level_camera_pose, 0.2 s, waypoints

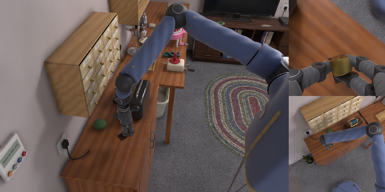R -100 954 867, 0 99 10, 41 10 -91, 9, tips 0 -17 175, 15 23 178, -15 6 173. Camera 1074, 0 63 77, 100 0 0
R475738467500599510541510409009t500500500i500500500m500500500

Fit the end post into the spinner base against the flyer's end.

R472734479484598510526514404000t500513494i500480493
